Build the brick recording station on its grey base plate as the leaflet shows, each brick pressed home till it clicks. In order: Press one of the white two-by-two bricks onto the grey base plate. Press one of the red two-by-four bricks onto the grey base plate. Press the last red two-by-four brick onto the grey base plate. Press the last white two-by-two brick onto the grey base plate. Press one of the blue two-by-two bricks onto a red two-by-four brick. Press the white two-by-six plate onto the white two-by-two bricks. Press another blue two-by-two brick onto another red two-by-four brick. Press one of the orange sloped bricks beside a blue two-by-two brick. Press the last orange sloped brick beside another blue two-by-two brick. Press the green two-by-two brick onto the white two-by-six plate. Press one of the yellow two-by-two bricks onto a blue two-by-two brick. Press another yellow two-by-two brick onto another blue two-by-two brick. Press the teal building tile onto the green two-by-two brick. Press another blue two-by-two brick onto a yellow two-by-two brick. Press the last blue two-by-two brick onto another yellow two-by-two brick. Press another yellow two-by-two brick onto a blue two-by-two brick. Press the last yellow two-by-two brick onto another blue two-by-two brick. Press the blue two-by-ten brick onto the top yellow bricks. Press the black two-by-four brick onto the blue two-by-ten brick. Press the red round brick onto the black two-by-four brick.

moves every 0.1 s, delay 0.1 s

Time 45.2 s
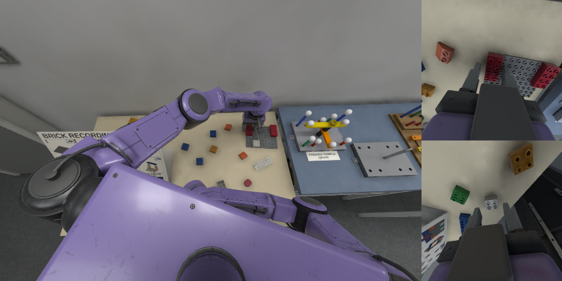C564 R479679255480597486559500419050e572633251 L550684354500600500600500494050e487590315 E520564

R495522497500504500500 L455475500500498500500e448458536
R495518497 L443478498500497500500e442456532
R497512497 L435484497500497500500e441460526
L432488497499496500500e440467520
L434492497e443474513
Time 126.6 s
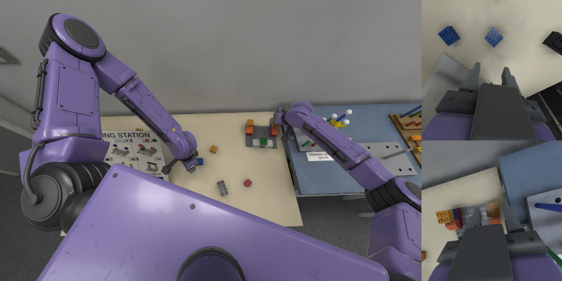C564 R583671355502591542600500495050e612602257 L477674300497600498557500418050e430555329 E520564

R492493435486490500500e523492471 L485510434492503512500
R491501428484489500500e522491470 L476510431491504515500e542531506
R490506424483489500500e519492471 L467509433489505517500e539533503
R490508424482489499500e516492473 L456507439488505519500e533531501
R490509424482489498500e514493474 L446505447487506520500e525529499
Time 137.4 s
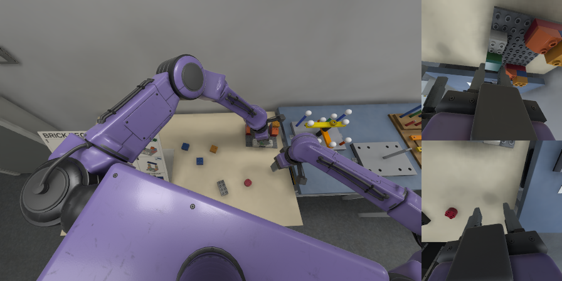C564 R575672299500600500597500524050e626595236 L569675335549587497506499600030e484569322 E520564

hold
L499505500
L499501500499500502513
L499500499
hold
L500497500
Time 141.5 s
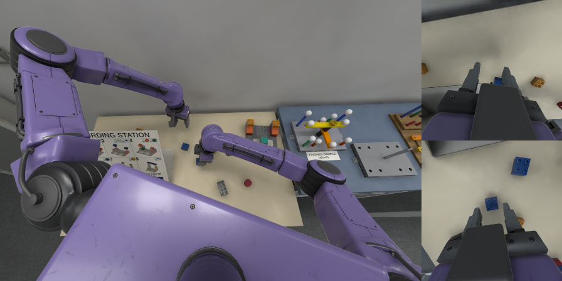C564 R489678311475597499497500600050e577613273 L465672354500600500596500471050e414558325 E520564

R495522500e489509496
R494522500e489509495
R495519500e490508496
hold
R499506500
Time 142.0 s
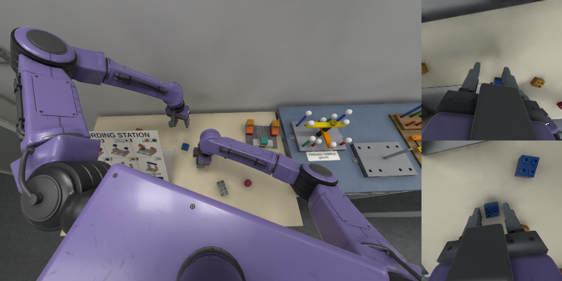C564 R487686311475597499497500600050e573616271 L465672354500600500596500471050e414558325 E520564

hold
R500500499500500500460
R500500499500500500460
R500500500500500500460
R500500500500500500490
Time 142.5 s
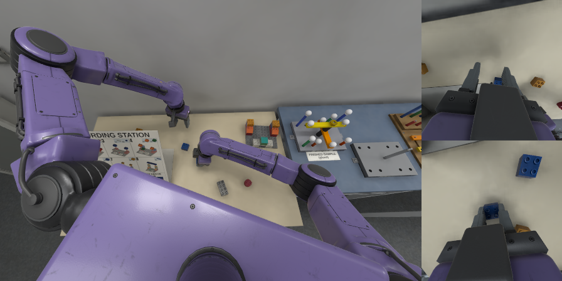C564 R487687310475597499497500600030e573617271 L465672354500600500596500471050e414558325 E520564

R500500500500500500490
R500500500500500500490
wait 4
R501492500
R504483502500502500500
R515474508500508500500e518491502
R530470515500515500500e528489500
R546472523500523500500e537489496
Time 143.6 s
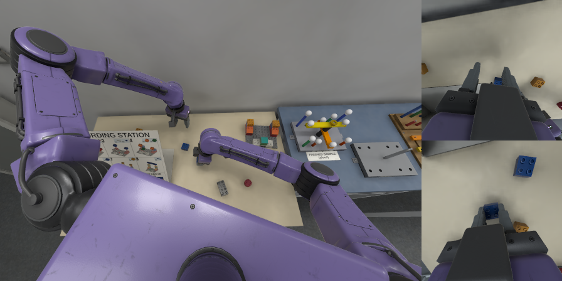C564 R488683311475597500500500600030e575615272 L465672354500600500596500471050e414558325 E520564

R558477528500528500500e542488493
R564482532500532500500e542488490
R567486533500533500500e540488488
R567487534500534500500e536488487
R568488534500534500500e532488487
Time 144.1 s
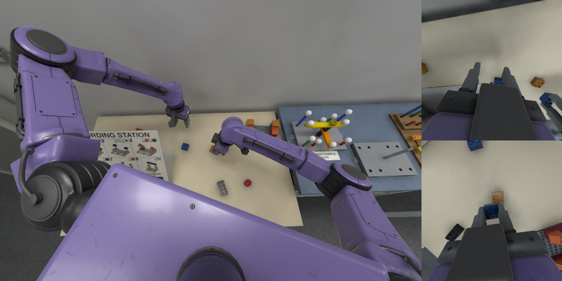C564 R509673322477597509537500593030e591610269 L465672354500600500596500471050e414558325 E520564

R568489534500534500500e529488487
R569489534500534499500e526488488
R569489533500534499500e522488490
R569489533500534499500e519488491
R570489533500534500500e517488492
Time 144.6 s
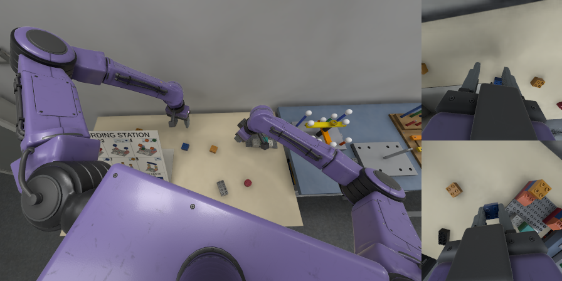C564 R537669336483597518575500566030e602605264 L465672354500600500596500471050e414558325 E520564

R569489532500534500500e514488495
R569489532500534500500e510488498
R569490532500534500500e506489501
R566493531501533500500e503491503
R560498528501530499500e499493505
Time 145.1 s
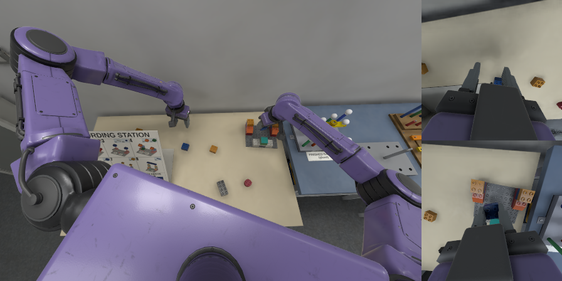C564 R565665349494597523597501524030e608601262 L465672354500600500596500472050e414558325 E520564

R546506521501523499500
R531510514500515499500
R516510507
R507506503500503500500
hold
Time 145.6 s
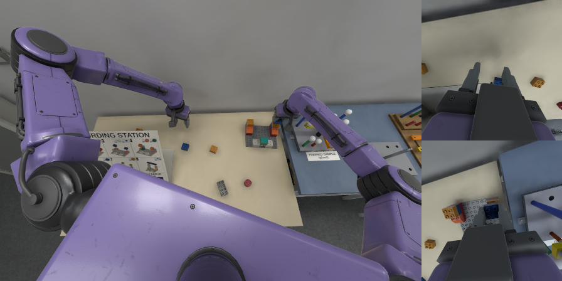C564 R582667357502597524600500494030e606600264 L465673354500600500596500471050e414558325 E520564

hold
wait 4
R500503499
R499506499
R500508499
R499507499
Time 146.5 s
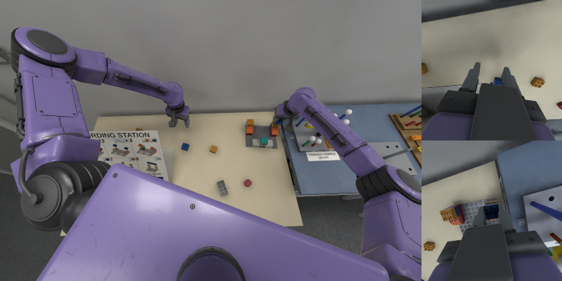C564 R583668357502597524600500493030e606600264 L465673354500600500596500471050e414558325 E520564

R500507500
R500508500
R500510500
R500512499
R500512499
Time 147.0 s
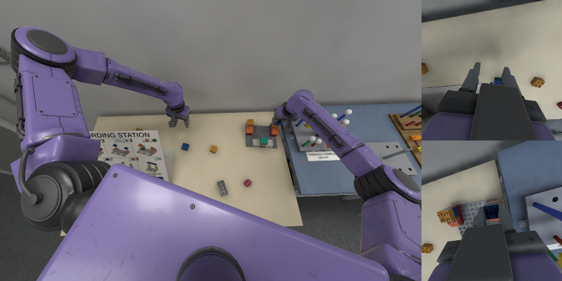C564 R583670357502597525600500493030e606601265 L465673355500600500596500472050e414558325 E520564

R500511499
hold
hold
R500505499e499504498
R500500499499500500514e500503499
R500499499
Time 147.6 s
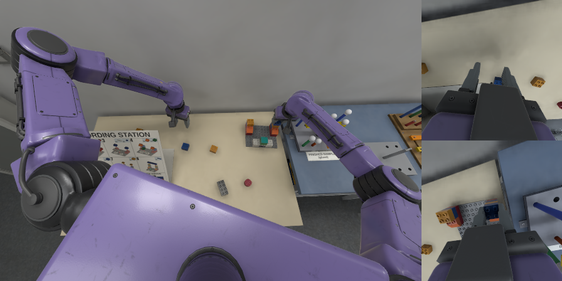C564 R583671358502597525600500493030e606601265 L465673355500600500596500471050e414558325 E520564

hold
hold
hold
hold
hold
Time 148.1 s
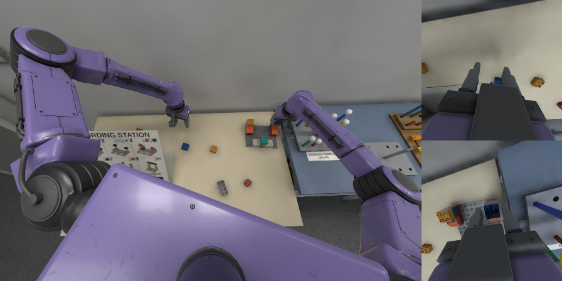C564 R583671357502597525600500493044e606601264 L465672355500600500596500471050e414558325 E520564

hold
R500492500 L501501493
R499483497500499500500 L502503484
R495474486498497500500 L504506470
R489471472496495500506e519490486 L506509459
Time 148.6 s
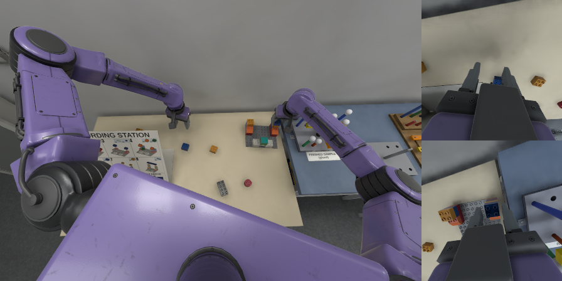C564 R583668356502597525600500493044e606600264 L465673352500600500596500472050e414558324 E520564

R483479455494493500500e523494478 L507511451e503499501
R478492442492490500500e523498474 L507512449e503501503
R475506433491489500500e520501472 L506511456e504503502
R473514430490488500500e517503473 L505508466
R473519430490488499500e514505475 L503505480
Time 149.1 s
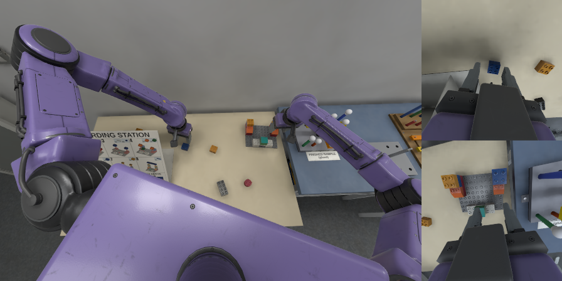C564 R575663337500599517600500505050e614598256 L468677334500600500596500471050e415558325 E520564

R473520431490488499500e511505477
R475520434490489499500e508505481
R476518439491490499500e506505483
R481515450492492499500e504505487
R486511462494494499500
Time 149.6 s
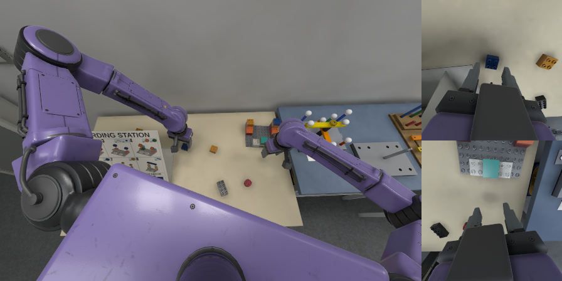C564 R565670311500600504598499520050e619600247 L468678330500600500596500471050e416558326 E520564

R492506478
hold
hold
hold
hold
L500504500
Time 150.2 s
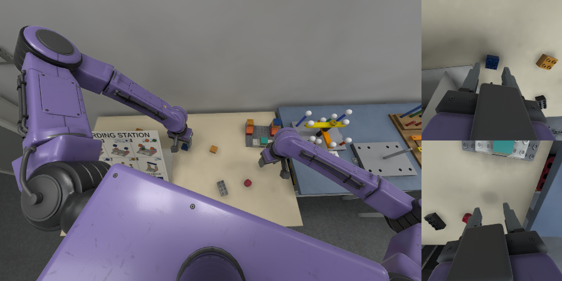C564 R562672304500600500597500524050e620601245 L468679330500600500596500471050e416558326 E520564

L500510499
L500517499
L500522500
L500522500
L501519500
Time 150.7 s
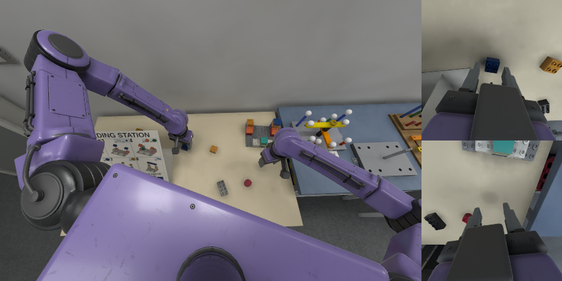C564 R562672304500600500597500524050e620601245 L468684330500600500596500472050e418561327 E520564

L501512500
hold
hold
L500500500501500500460
L499500500500500500460
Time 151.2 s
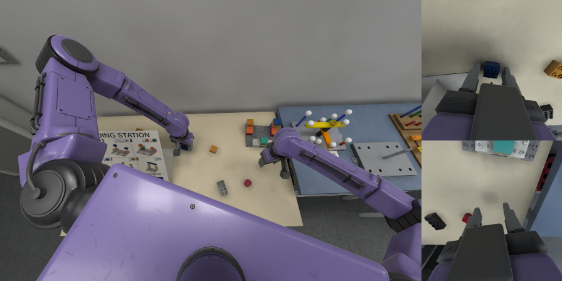C564 R562672304500600500597500524050e620601245 L469688330500600500596500471050e420564328 E520564

L499500500500500500460
L500500500500500500490
L500500500500500500490
L500500500500500500490
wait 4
L501492500
L504484501e495491497
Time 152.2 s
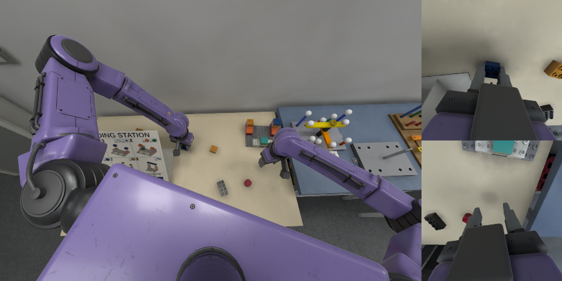C564 R562672304500600500597500524050e620601245 L468688330500600500596500471030e420564328 E520564

L514475505500499500500e500486498
L528471510500498500500e512484502
L543471515500497500500e526485506
L555475519500496500500e537489509
L563480521500495500500e546495510
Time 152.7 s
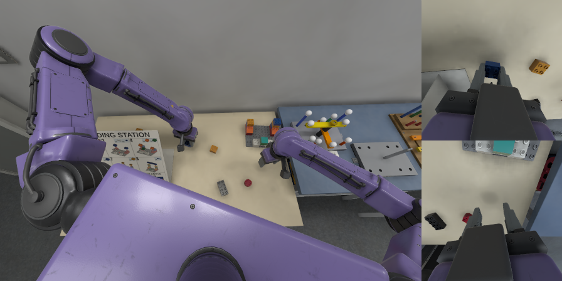C564 R563672304500600500597500524050e620601245 L476679333500600500596500473030e423559328 E520564

R500500500 L566483522500495500500e549500509
L567486522500495500500e550504507
L567487522500495499500e549508505
L567487523500495499500e549509502
L568487523500495499500e549511499
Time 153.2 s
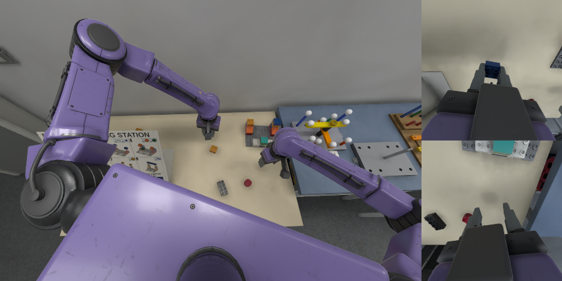C564 R562672304500600500597500524050e620601245 L501672342499600500598501480030e442559332 E520564

L568487523500495499500e549515497
L568486523501495500500e551516493
L567487522501495500500e551520490
L566489523501495500500
L563493522501495499500
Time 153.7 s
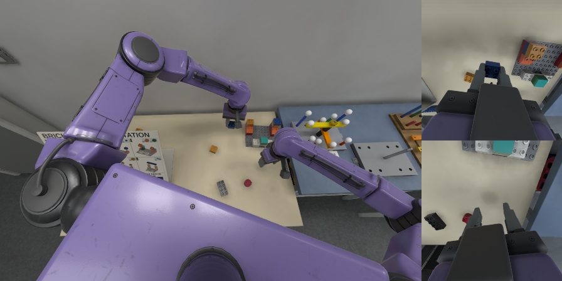C564 R562672304500600500597500524050e620601245 L528667351499600500599501487030e462565330 E520564

L557498520501495499500
L543505515
L529509510
L514509505501499499500
L505506503
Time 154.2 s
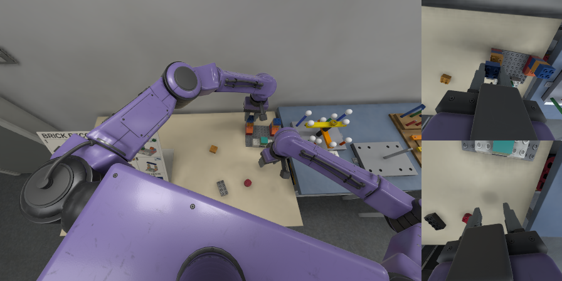C564 R562672304500600500597500524050e619601245 L549666358500600500600500493030e482577322 E520564

L501503502500499500500
hold
L500500500
hold
hold
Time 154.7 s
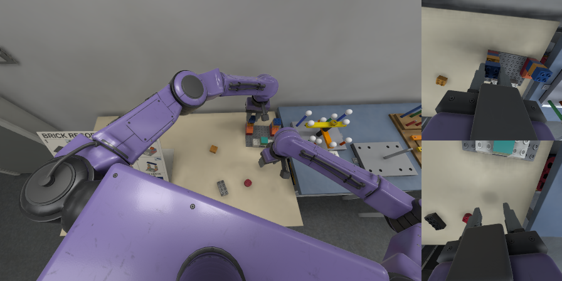C564 R562672304500600500597500524050e620601245 L551668359500600500600500494030e484580320 E520564

hold
hold
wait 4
L500504501
L501507501
L501508501
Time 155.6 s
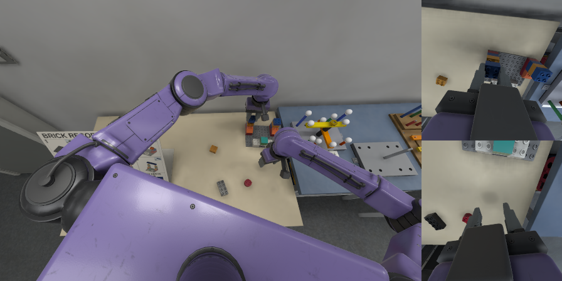C564 R562672304500600500597500524050e620601245 L551668359500600500600500494030e485580320 E520564

L501508500
L500507500
L500508500
L500510500
L500512500
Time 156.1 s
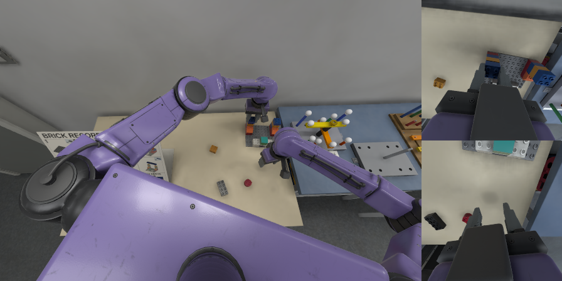C564 R562672304500600500597500524050e620601245 L551671359500600500600500494030e486583318 E520564

L500513500
hold
hold
hold
L499510499
hold
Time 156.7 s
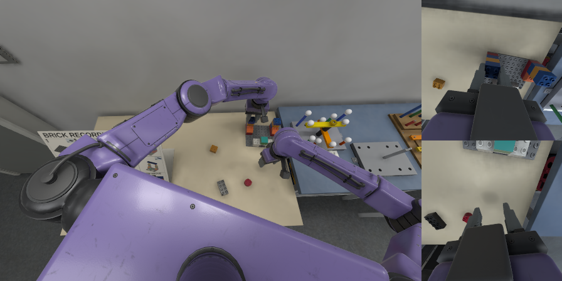C564 R563672304500600500597500524050e620601246 L552672360500600500600500494030e488584318 E520564

hold
hold
hold
L499505499
L499500499500501500514
L499499499
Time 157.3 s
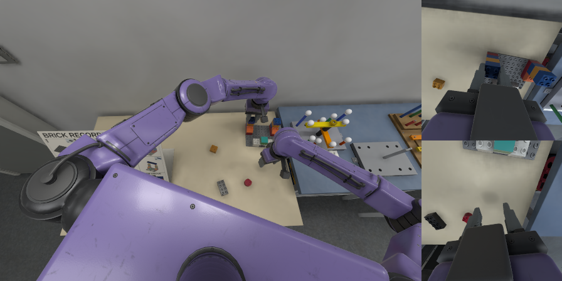C564 R562672304500600500597500524050e620601245 L552672360500600501600500494030e487584318 E520564

L500497500500500500500
hold
hold
L500499500
hold
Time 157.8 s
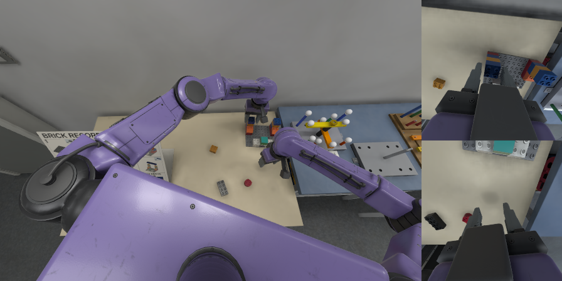C564 R562672304500600500597500524050e620601245 L551671359500600500600500493044e486582318 E520564

hold
hold
hold
L500492500
L498484500
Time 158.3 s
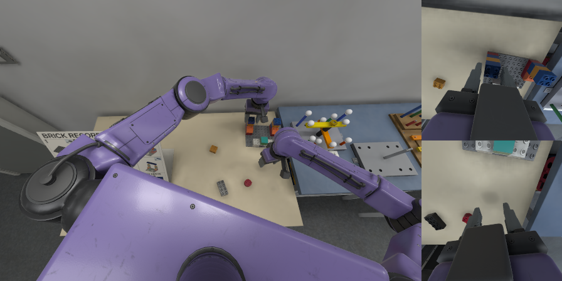C564 R562672304500600500597500524050e620601245 L551671359500600500600500493044e486582318 E520564

L488474500500501500500e479472517
R498500500500499500500 L474469499500501500506e464464525
R491501503500496500500 L456473498500502500500
R482502506500492500500 L442481497
R469503512500486500500 L432493496499502500500
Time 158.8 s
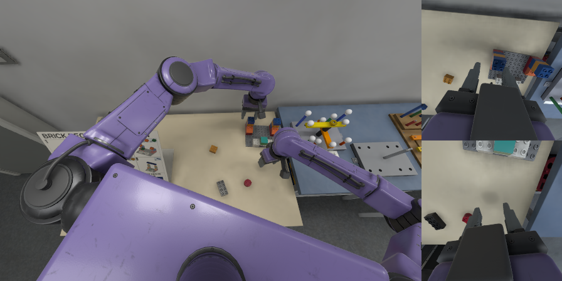C564 R561672304500600500597500525050e619601245 L545663359500600501600500492050e476572325 E520564

R458504517500481500500e474512531 L429502495499502500500e438475516
R446505521500476500500e464515538 L427507495499503500500e439483511
R439506523500472500500e456516541 L427509495499503500500e440487507
R434506525500470500500e450514542 L427510495499503501500e441490503
R432506526501469500500e446512540 L427511495499503501500e442493499
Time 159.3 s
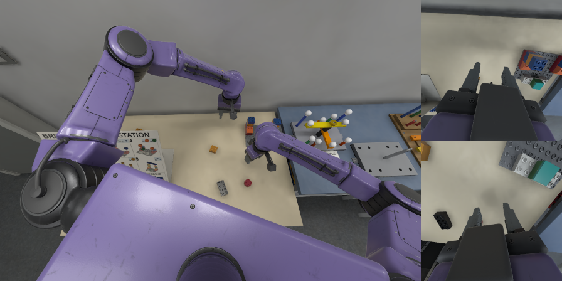C564 R545674311500600500587500550050e609605258 L517662358501600501599499489050e452561331 E520564

R431506526501469500500e442510537 L428510495e442495495
R432506525501469500500e439507533 L428511495500503500500e442497492
R436505524500471500500e440505528 L429510496e443498489
R442505521500474500500e443502522 L429511495500503500500e444501485
R453504518501479501500e453501515 L429510496e445503481
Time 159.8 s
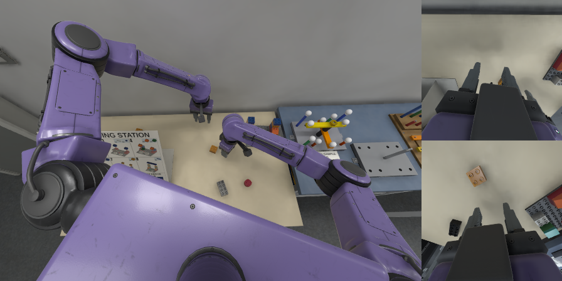C564 R518677321500600499558500581050e585609273 L488666356501600501599500485050e428559330 E520564

R465503513501484501500e464500510 L429510495499503501500e445505478
R479502508501490501500 L429510496e448507475
R490501504 L429510495500503501500e449509471
L429510495500503501500e450511467
L429510495e450513462
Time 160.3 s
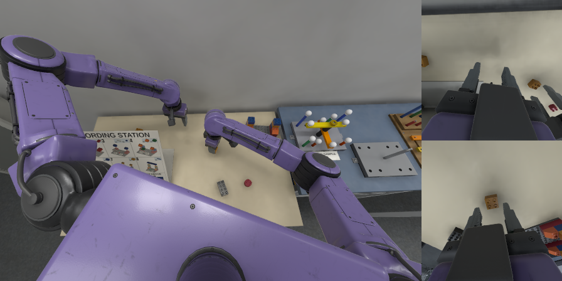C564 R505678326500600500540500592050e571609277 L460671355500600500598500482050e406561321 E520564

L429510496500503500500
L429510496
R500500500 L429511496500503500500
L432510496
L439509496500502501500e474522460
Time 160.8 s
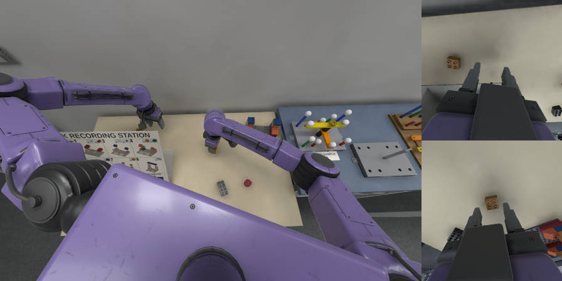C564 R504679326500600500539500592050e571610277 L431675353501600500597499478050e387567304 E520564

L447508496
L454507497500502501500
L461506498
L473504498
hold
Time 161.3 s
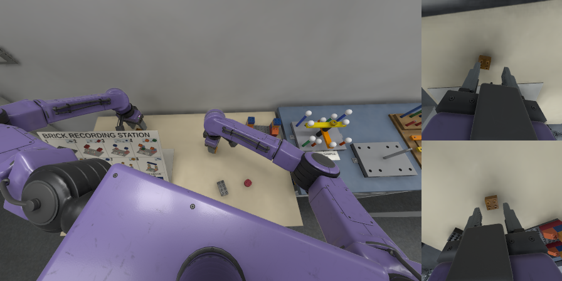C564 R504678326500600500539500592050e571609277 L409678352500600500597500475050e379574290 E520564

hold
hold
hold
R500505500
R500510500
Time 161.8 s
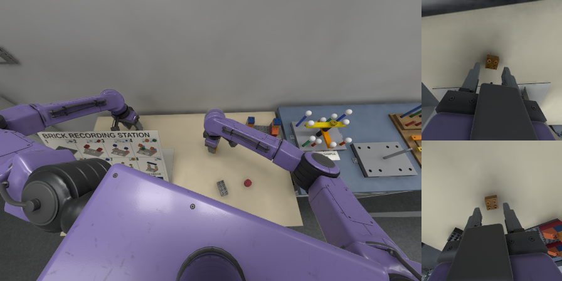C564 R504678326500600500539500592050e571609277 L406678352500600500597500475050e378576288 E520564

R500518500
R500522500
R501522500e493509495
R500519499
R500512500
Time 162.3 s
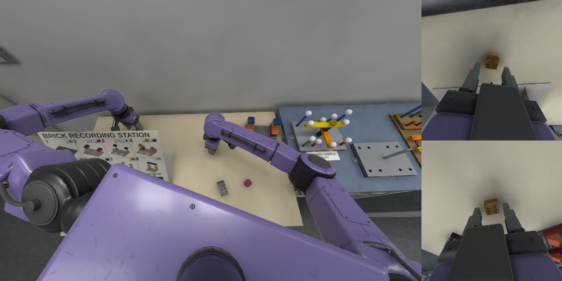C564 R504685326500600500539500592050e569611276 L406678352500600500597500475050e378576288 E520564

hold
hold
R500500500500500500460
R500500500500500500460
R500500500500500500465
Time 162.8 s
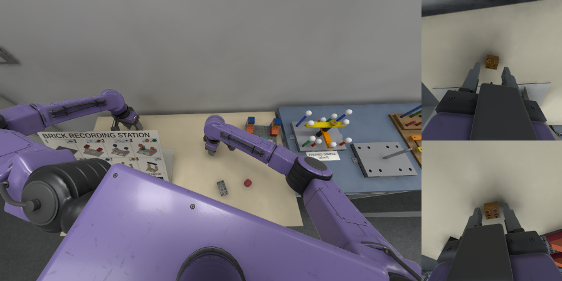C564 R504688326500600500539500592035e568613275 L406678352500600500597500475050e378576289 E520564

hold
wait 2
R501492500
R504484501500501500500
R514475505500506500500e516492503
R526470509500511500500e524490502
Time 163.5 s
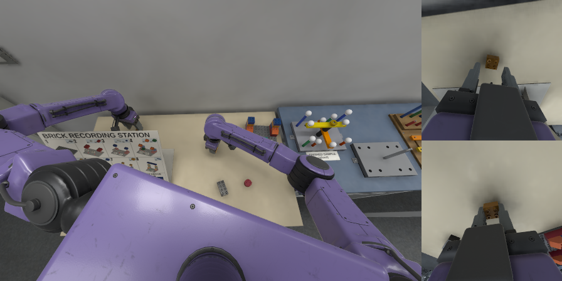C564 R505685327500600500540500592030e569612276 L406678352500600500597500475050e378576288 E520564

R541469515500518500500e532488501
R551471520500523500500e536487499
R559476523500527500500e536486497
R563479524500528500500e534488495
R564481525500529500500e532487494
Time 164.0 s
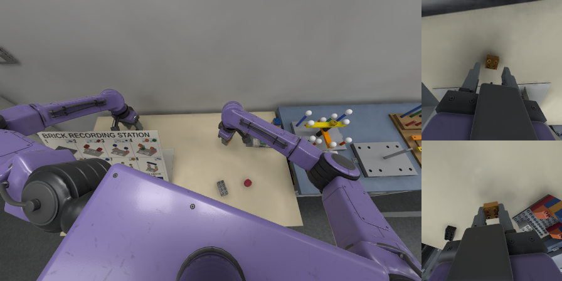C564 R522674333500600500563500577030e581607276 L406678352500600500597500475050e378576288 E520564

R564483524499529500500e528487494 L500500500
R565483525500529500500e526486495
R565483525500529500500e523486495
R565483525500529500500e520486496
R565483525500529499500e516486498
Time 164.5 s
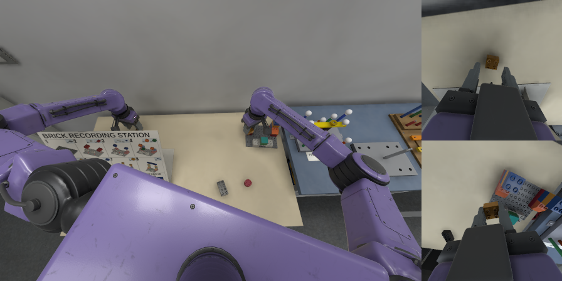C564 R548667343500600500589500546030e593602273 L406678352500600500597500475050e378575289 E520564

R565484525500529499500e512486499
R564485525500529499500e508486501
R561489523500527500500e504488503
R555494521500525500500e500490504
R542502516501519500500
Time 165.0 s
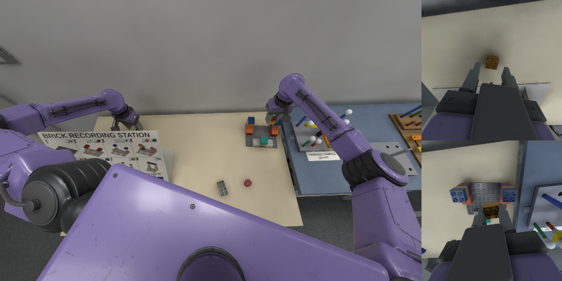C564 R574661353500600500600500508030e598596273 L406678352500600500597500475050e378575289 E520564

R528507511501513500500
R514508505
hold
hold
R501501500
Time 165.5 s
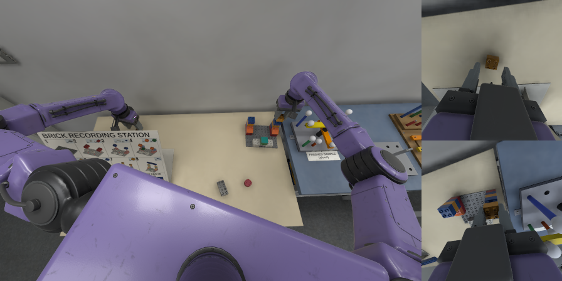C564 R583663357500600500600500493030e597595275 L406678352500600500597500475050e378576288 E520564

hold
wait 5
R499503499
R499506499
R499508499
R500507500
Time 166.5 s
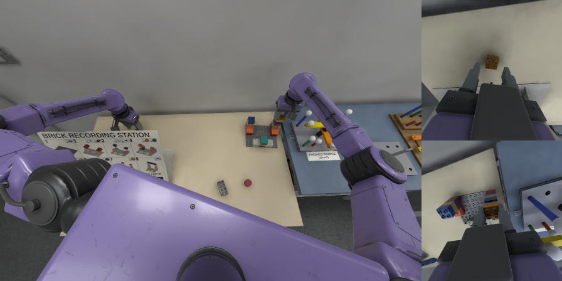C564 R583664357500600500600500493030e596595275 L406678352500600500597500475050e378576288 E520564

R500507500
R500508500
R500510500
R500512500
hold
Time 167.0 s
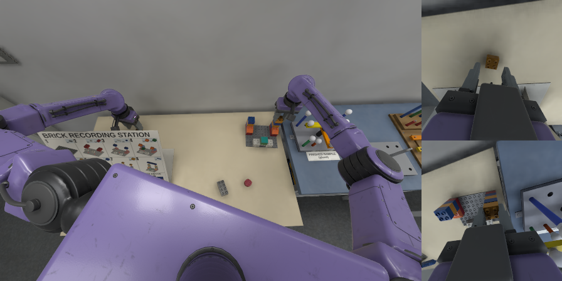C564 R583666357500600501600500493030e596596275 L406678352500600500597500475050e378576289 E520564

R500511500
hold
hold
R500504499
R500500499499500500514
R500499499
